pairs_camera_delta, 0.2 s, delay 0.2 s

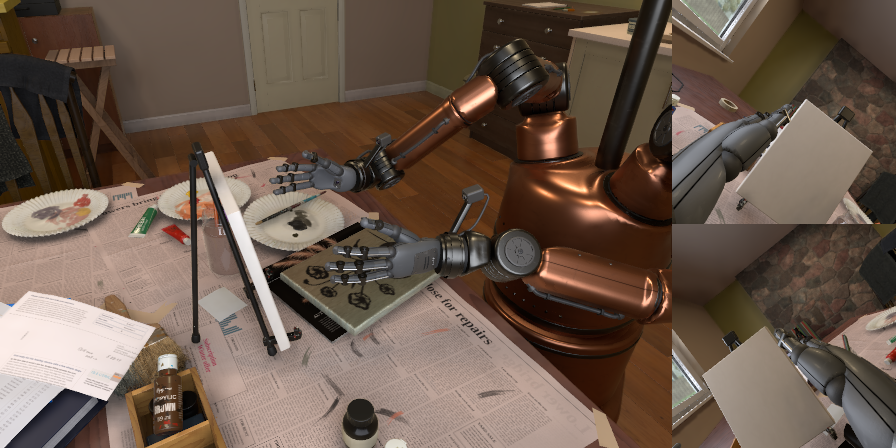R -31 -64 813, -16 45 -88, -98 -21 7, 31, tips 58 74 73, 27 113 88, 4 122 93, -18 114 89. L 33 16 669, -82 -32 47, 57 -38 73, 31, tips 57 -74 72, 28 -113 88, 5 -121 94, -18 -114 89. Camera 1315, -1 -85 -52

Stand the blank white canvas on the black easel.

R: position x=+16 y=-12 z=+6 rotation rx=-0.1 ry=-0.2 rz=-0.1 grip=-1 thumb thumb_x=+0 thumb_y=+0 thumb_z=+0 index index_x=+0 index_y=+0 index_z=+0 middle middle_x=+0 middle_y=+0 middle_z=+0 ring ring_x=+0 ring_y=+0 ring_z=+0 | L: position x=+19 y=-8 z=+0 rotation rx=-0.5 ry=+0.4 rz=+0.2 grip=+1 thumb thumb_x=+0 thumb_y=+0 thumb_z=+0 index index_x=+0 index_y=+0 index_z=+0 middle middle_x=+0 middle_y=+0 middle_z=+0 ring ring_x=+0 ring_y=+0 ring_z=+0
